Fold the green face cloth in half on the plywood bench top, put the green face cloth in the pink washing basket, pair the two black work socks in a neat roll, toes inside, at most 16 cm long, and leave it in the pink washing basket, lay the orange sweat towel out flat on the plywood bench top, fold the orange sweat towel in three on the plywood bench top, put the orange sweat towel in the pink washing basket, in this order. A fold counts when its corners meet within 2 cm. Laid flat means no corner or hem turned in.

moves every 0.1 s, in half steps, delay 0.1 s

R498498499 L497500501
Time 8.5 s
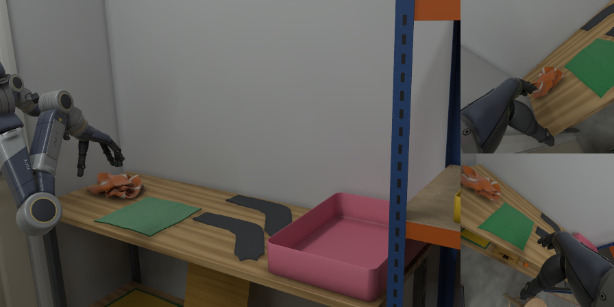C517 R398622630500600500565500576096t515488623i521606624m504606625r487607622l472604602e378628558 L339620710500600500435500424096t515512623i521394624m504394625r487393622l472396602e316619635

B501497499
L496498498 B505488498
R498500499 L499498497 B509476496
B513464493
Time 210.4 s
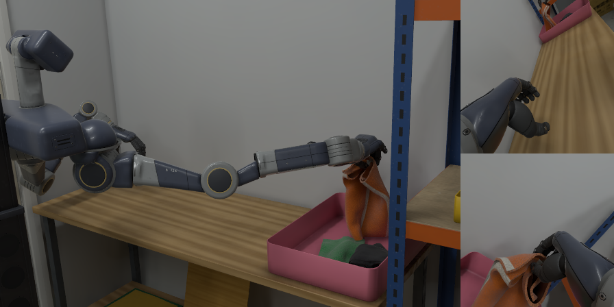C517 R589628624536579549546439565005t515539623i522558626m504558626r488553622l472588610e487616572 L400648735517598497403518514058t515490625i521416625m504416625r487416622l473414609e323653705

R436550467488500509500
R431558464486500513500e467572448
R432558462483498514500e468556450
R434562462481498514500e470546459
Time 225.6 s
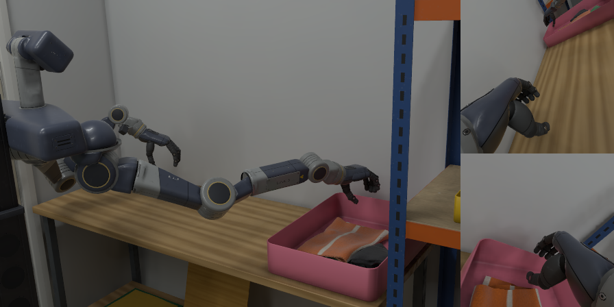C517 R590656644540588525575452546042t515518624i521576625m504575625r488576621l473578609e483631581 L434647712517599500401517502058t515490625i521416625m504416625r487416622l473414609e342651708

hold
L497500501
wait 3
R496496498
R497496494 L501500498 B500500502
R498496487500502500500 L503500495 B500500503
R501498482 L506498494500502500500 B500500505
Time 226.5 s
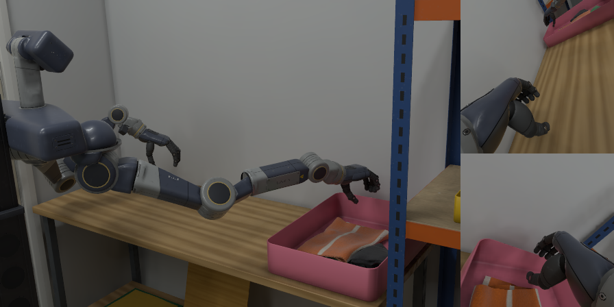C517 R590656644540588525575452547042t515518624i521576625m504575625r488576621l473578609e483631581 L434647713517599500401517502058t515490625i521416625m504416625r487416622l473414609e342652708

R501498478500502500500 L509498491 B500500507
R501498473500504500500 L512498491501504498500 B500500509
R502498467500504500500 L513498489501504498500 B500500510
R505498462500504500500 L516498488500504500500 B500500511
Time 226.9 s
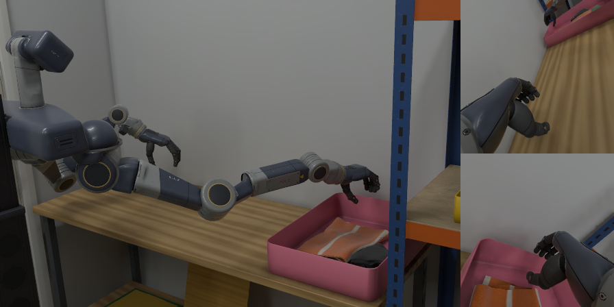C517 R590656644540588525575453547042t515518624i521576625m504575625r488576621l473578609e483632580 L434647713517599500402517502058t515490625i521416625m504416625r487416622l473414609e341651708

R504498459500506500500 L519500486500506500500 B500500513
R505498453500506500500 L522500485500506500500 B500500515
R505498450500506500500 L523498483500506500500 B500500516
R508498445500506500500 L523498483498506499500 B500500517
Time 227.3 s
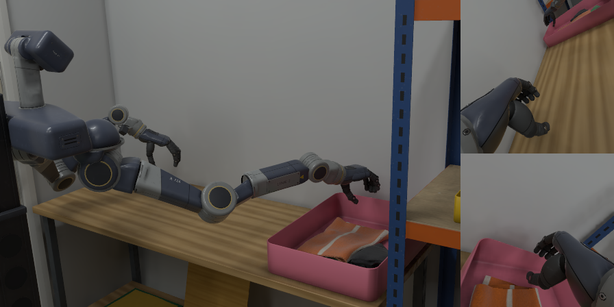C517 R590656643540588525575453547042t515518624i521576625m504575625r488576621l473578609e483634580 L434647712517599500401517502058t515490625i521416625m504416625r487416622l473414609e341650708

R507498442500508500500 L527500480498508499500e518490505 B500500519
R509498439500508500500 L528498479501508498500 B500500520
R508496436500508500500 L529498480501508498500 B500501520
R510496432500508500500 L530500478500508500500 B500501521
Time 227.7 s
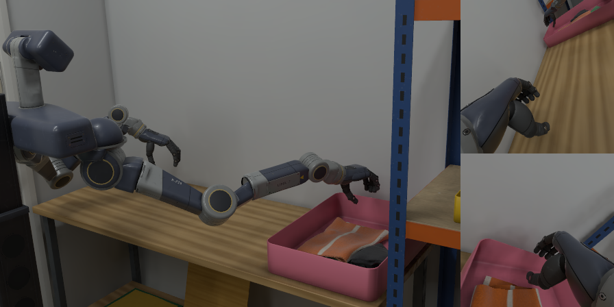C517 R590656644540588525575453547042t515518624i521576625m504575625r488576621l473578609e483636581 L434647713517598500402517502058t515490625i521416625m504416625r487416622l473414609e339648708

R509498430498508499500e499504465 L531500476500508500500 B500500522
R510498428500510500500e497504464 L533498477500508500500 B500500523
R511498426500510500500e496504466 L534498475500510500500 B500500524
R511496426500508500500 L534498475501510498500 B500500524
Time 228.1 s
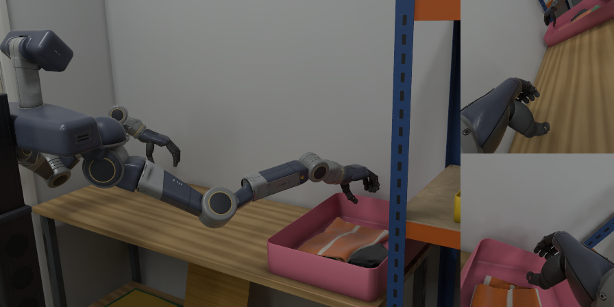C517 R590656644540588525575453547042t515518624i521576625m504575625r488576621l473578609e483638581 L434647713517599500401517501058t515490625i521416625m504416625r487416622l473414609e337646707

R511496426500508500500 L534500475501510498500 B500500524
R510498423500510500500 L535500474500510500500 B500500524
R510498423500510500500 L535498474500508500500 B500500524
R512498424500510500500 L534498475501508498500 B500500524
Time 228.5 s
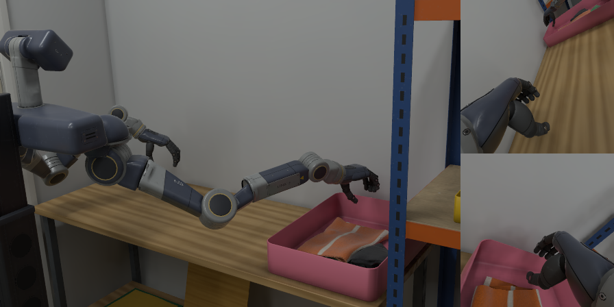C517 R590656644540588525575453547042t515518624i521576625m504575625r488576621l473578609e483640583 L434647713517599500401517502058t515490625i521416625m504416625r487416622l473414609e336644706

R512496424500510500500 L534498475499510497500 B500500524
R511496426500510500500 L534498475498510499500 B500500524
R511498426500510500500 L533498477500508500500 B500501523
R509498430498508499500 L533498477500508500500e526486503 B500501523
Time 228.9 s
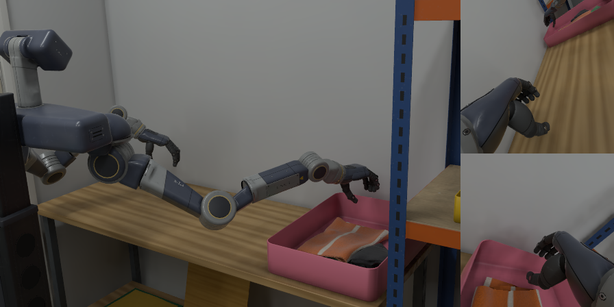C517 R590656645540588525575453547042t515518624i521576625m504575625r488576621l473578609e483641585 L434647713517599500401517501058t515490625i521416625m504416625r487416622l473414609e335642704

R510498432498508499500 L531500476501508498500e526486503 B500500522
R509496434500508500500 L530500478501508498500 B500500521
R511498435500508500500 L530498478500508500500 B500500520
R510498441500508500500 L527498480500508500500 B500500519
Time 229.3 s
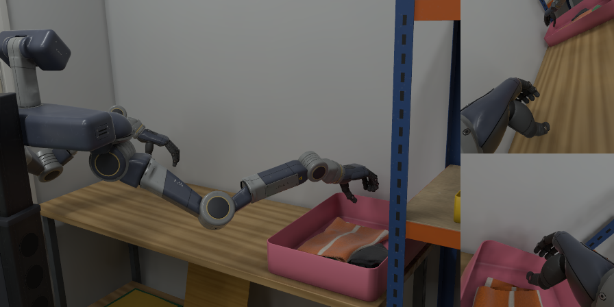C517 R590656645540588525575453547042t515518624i521576625m504575625r488576621l473578609e482642587 L434647713517598500402517501058t515490625i521416625m504416625r487416622l473414609e333640702

R508496445500506500500e497498476 L524498481501508498500 B500500518
R507496447500506500500e497498476 L521498482500506500500 B500500517
R506496451500506500500e498500483 L520498484500506500500 B500500515
R505498457500506500500e498500487 L520500484 B500500514
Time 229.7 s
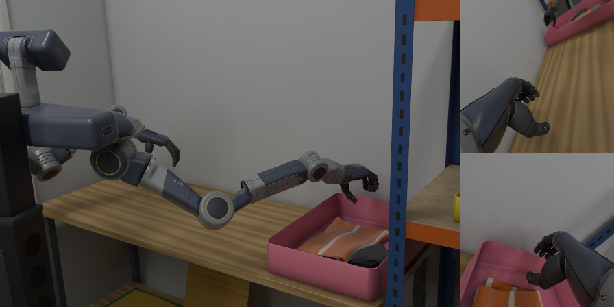C517 R590656645540588525574453547042t515518624i521576625m504575625r488576621l473578609e482643589 L433647713517599500401517501058t515490625i521416625m504416625r487416622l473414609e332638701

R506498460500506500500e498500487 L517500486501504498500 B500500513
R505496466e499498490 L513498489501504498500 B500500511
R503498470500504500500e498500492 L512498491500504500500 B500500509
R503498474e498498492 L509498491500504500500 B501500508
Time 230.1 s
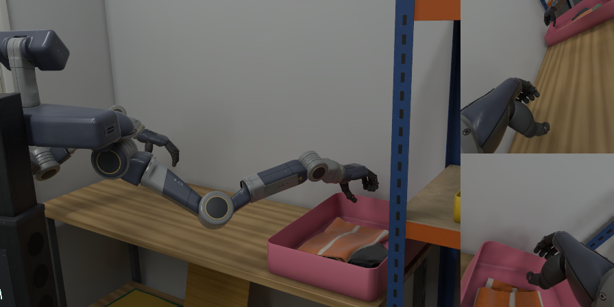C517 R590656646540588525574453548042t515518624i521576625m504575625r488576621l473578609e482643590 L433647713517598500402517500058t515490625i521416625m504416625r487416622l473414609e332637699

R502498480 L507498492 B500500506
R501498487500502500500 L505498496 B500500504
R499496490 L502498496 B500500502
L499498497500502500500
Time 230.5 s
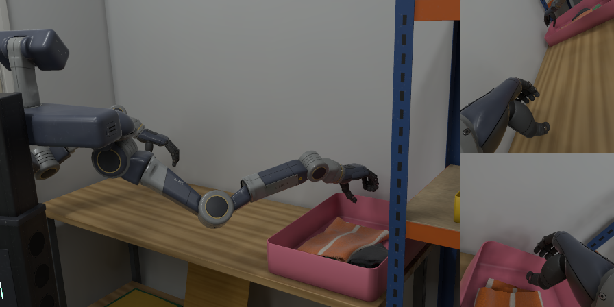C517 R590657646539588525574453548042t515518624i521576625m504575625r488576621l473578609e482643591 L433647714517599500401517500058t515490625i521416625m504416625r487416622l473414609e332636699

hold
hold
R496500500499500502500
R489510503492496510500
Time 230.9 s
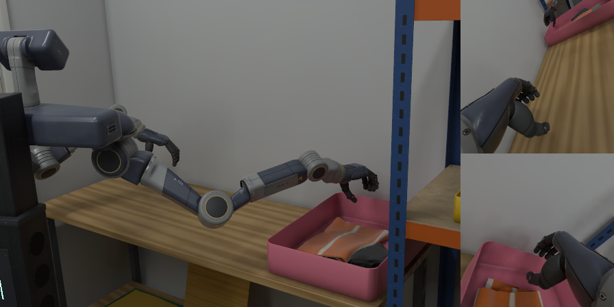C517 R590656646539588525575453547042t515518624i521576625m504575625r488576621l473578609e481643591 L433647714517599500401517501058t515490625i521416625m504416625r487416622l473414609e332636699

R479520509487492520500
R475526512482492524500
R475530512482492524500
R476530510482490524500
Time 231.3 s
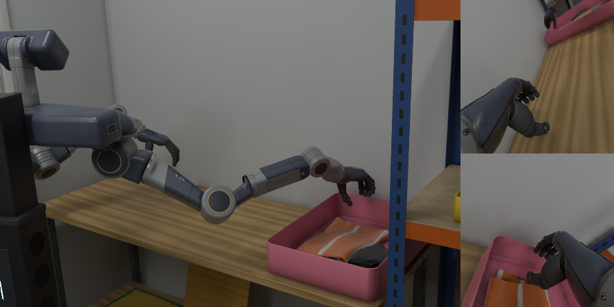C517 R586661647527594519577467554042t515518624i521576625m504575625r488576621l473578609e484639593 L433647714517599500401517501058t515490625i521416625m504416625r487416622l473414609e332636699

R479532509482490524500
R482536508480490523500
R482538508480490523500
R484536507485494519500
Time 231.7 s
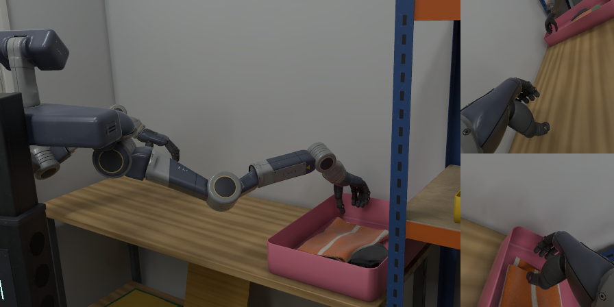C517 R582669649508599506577490563042t515518624i521576625m504575625r488576621l473578609e488632599 L433647713517599500401517501058t515490625i521416625m504416625r487416622l473414609e332636699

R488532505491498513500
R494532503492500510500
R496528503493500505500
R496516500496500503500
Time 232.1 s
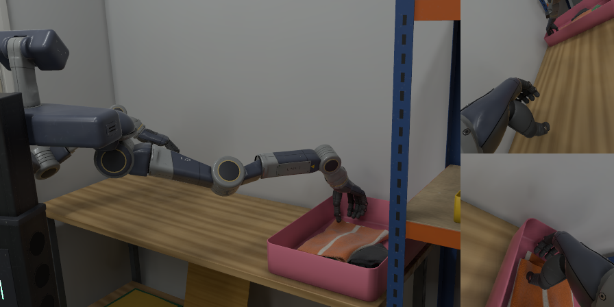C517 R579677650496600497576505565042t515518624i521576625m504575625r488576621l473578609e490624608 L433647714517599500401517501058t515490625i521416625m504416625r487416622l473414609e332636699

hold
hold
hold
hold
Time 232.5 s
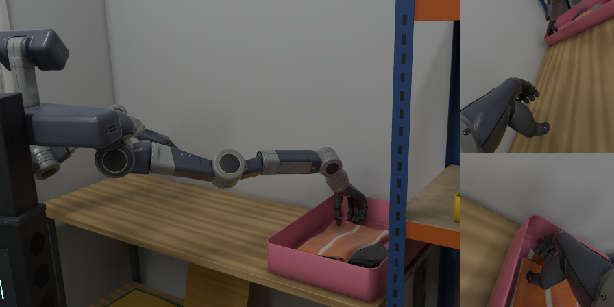C517 R579680650495600496575507565042t515518624i521576625m504575625r488576621l473578609e490622611 L433647713517599500401517501058t515490625i521416625m504416625r487416622l473414609e332636699

hold
R491500495t500505500i500495500m500496500r500495500l500496500
R488500493
R489500491t500505500i500495500m500496500l500496500
R489498494t500504500i500495500m500496500r500496500l500496500
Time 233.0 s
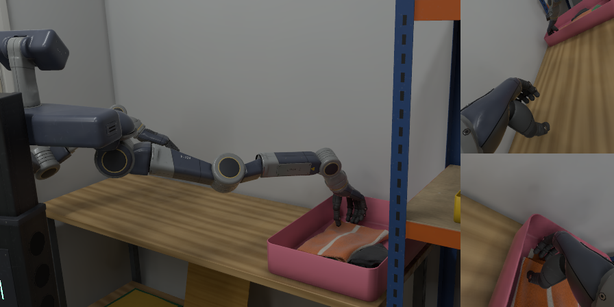C517 R579680650495600496575507565036t515521624i521572625m504572625r488572621l473575609e490625609 L433647714517599500401517501058t515490625i521416625m504416625r487416622l473414609e332636699

R491496495t500504500i500495500m500496500r500496500l500496500
R492496493t500504500i500495500m500496500r500496500l500496500
R492496493t500504500i500495500m500496500r500495500l500495500
R491498495t500504500i500495500m500496500l500495500
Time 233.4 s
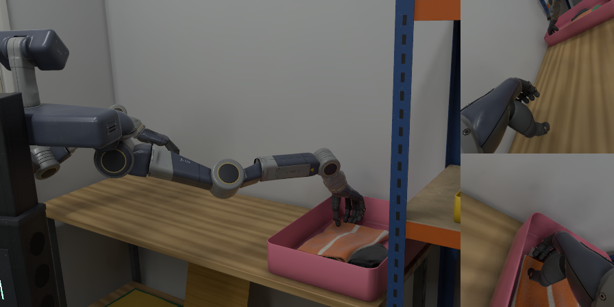C517 R578680649495600496575507565026t515526624i521566625m504568625r488568621l472570609e489627606 L433647714517599500401517501058t515490625i521416625m504416625r487416622l473414609e332636699

R491498495t500504500i500495500m500496500r500495500l500495500
R494498494t500504500i500495500m500496500r500495500l500494500
R494498494t500504500i500495500m500495500r500495500l500494500
R493496496t500505500i500495500m500495500r500495500l500494500
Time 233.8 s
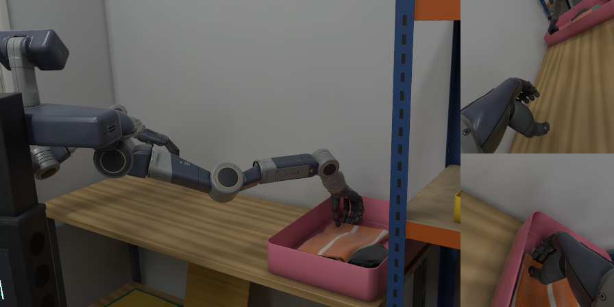C517 R577680648495600496575507565017t515530625i521561625m504563625r488562622l472564610e489629604 L433647714517599500401517501058t515490625i521416625m504416625r487416622l473414609e332636699

R491496495t500505500i500494500m500495500r500495500l500494500
Rt500505500i500494500m500495500r500495500l500494500
R494500494t500505500i500494500m500495500r500495500l500494500
Rt500506500i500493499m500495500r500495500l501494500
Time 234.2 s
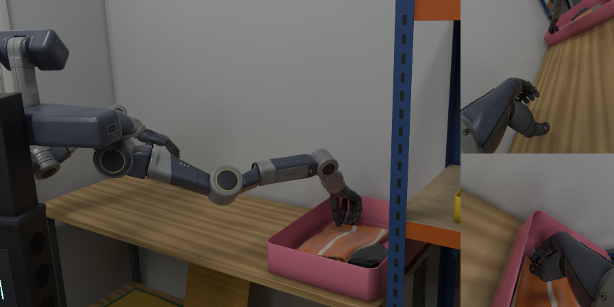C517 R576680648495600496575507565006t515535625i521555626m504558625r488556622l472556610e488630603 L433647714517599500401517501058t515490625i521416625m504416625r487416622l473414609e332636699

Rt500506500i500493498m500495500r500495500l501494500
R498494499t500507500m500494500r500495500
R502478501506500494500t500507499m500494500r500495500
R504464502509500489500t500508499m500494499
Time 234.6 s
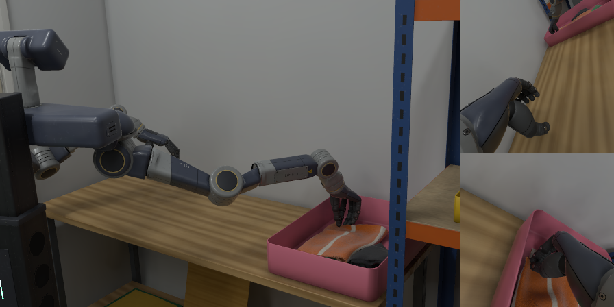C517 R576680647495600496575507565000t515539626i521549625m504553626r488550622l473549610e488631603 L433647714517599500401517501058t515490625i521416625m504416625r487416622l473414609e332636699

R502472501507500492500t501513495i499494498m501496497
Rt502523491i498489496m501494496
R497496501t504531486i497483492m501492495
hold
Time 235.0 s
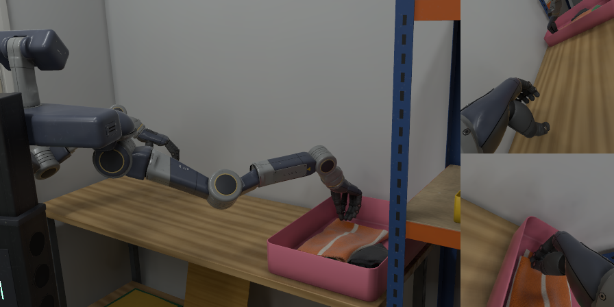C517 R577675648500600500576500565000t514543625i522550626m504549625r488547622l473549610e487632600 L433647713517599500401517501058t515490625i521416625m504416625r487416622l473414609e332636699

Rt504528488
hold
Rm501491496
R496496500i496484493
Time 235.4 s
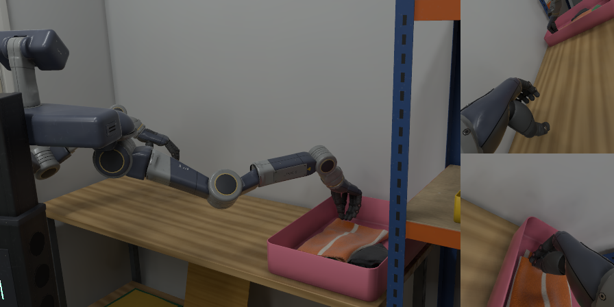C517 R577675648500600500576500565000t514547624i523549625m504550625r488547622l473549610e487632600 L433647714517599500401517501058t515490625i521416625m504416625r487416622l473414609e332636699

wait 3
Ri498482492
hold
Rt502497500i500500499m499500499r500504500l500504500
Ri499500500
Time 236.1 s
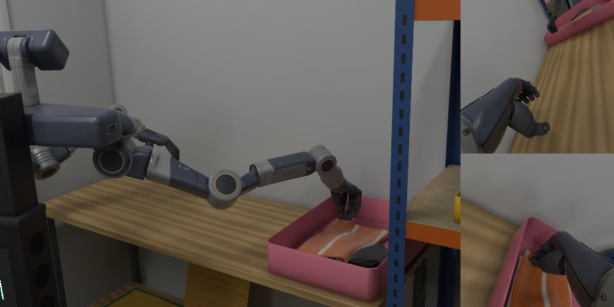C517 R577675648500600500576500565000t513547624i522550626m505550626r488547622l473549610e487632600 L433647714517599500401517501058t515490625i521416625m504416625r487416622l473414609e332636699

Rt501497500i500501500m499501500
Rt501502498i500498499m500500499
Rt501501499i500498499m500501500
Rt501501499
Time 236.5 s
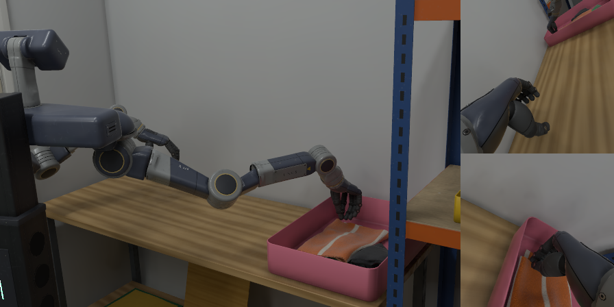C517 R577675648500600500576500565000t514542624i522550626m503550626r488551622l473552610e487632600 L433647714517599500401517501058t515490625i521416625m504416625r487416622l473414609e332636699

Ri500503501r500501500l500501500
R496498500499498502500t501494500i501510502m500507501r499508501l499507501
R493498501496498503500t501482500i501520502m499517501r500514501l498518501
R493496501495500504500t501475500i501523500m500521500r500523500l499520500
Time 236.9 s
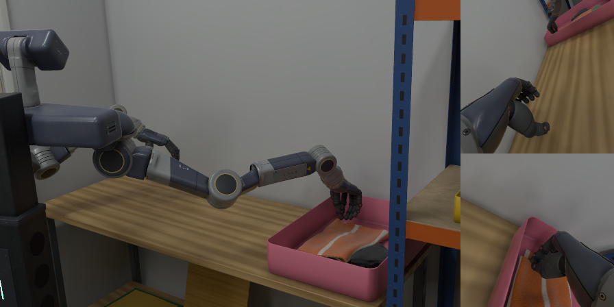C517 R577675648499600500575501566000t513541624i522551626m504552626r488552622l472554610e488632600 L433647714517599500401517501058t515490625i521416625m504416625r487416622l473414609e332636699

R495496502495500504500t500479500i500520500m501515499r501517499l501519499
R495496502495500504500i499514498m501512499
R493498501495498504500t500496500r500507500l501507499
R493498501495498504500t501499500i499502498m500505500
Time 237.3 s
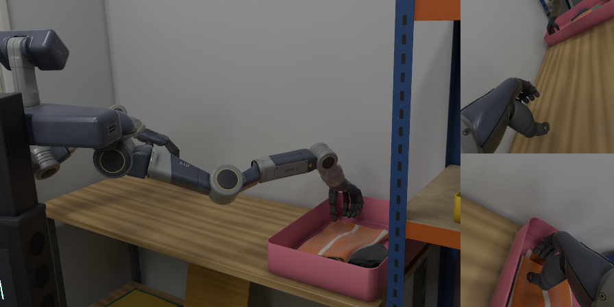C517 R576675649496600496575506566042t514517624i522576627m504573625r488574622l472577610e488629603 L433647714517599500401517501058t515490625i521416625m504416625r487416622l473414609e332636699

R493498501498500504500
R493498501498500504500
R493498501495500504500
R495496502495498504500
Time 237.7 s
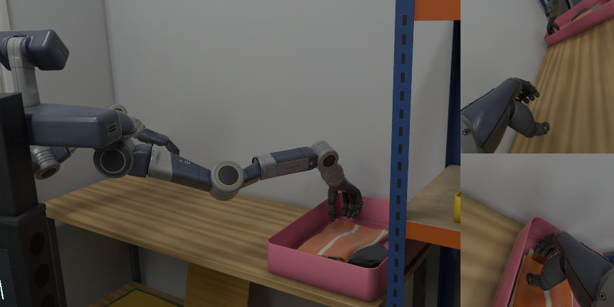C517 R575675649493600494574510566047t515516624i521577625m504578625r488578622l472580609e489627604 L433647714517599500401517501058t515490625i521416625m504416625r487416622l473414609e332636699

R495496502495498504500
hold
hold
hold
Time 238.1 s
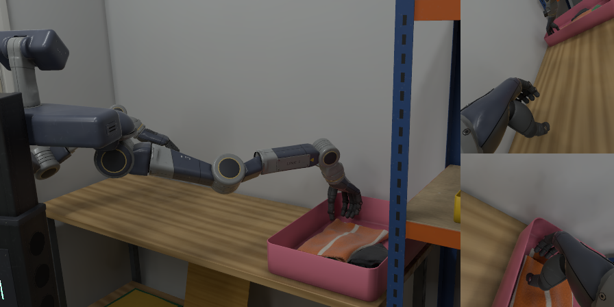C517 R574675650490599490573514567047t515516624i521577625m504578625r488578622l472580609e490624608 L433647714517599500401517501058t515490625i521416625m504416625r487416622l473414609e332636699

R495500497
R496506498
R496514498
R496516500
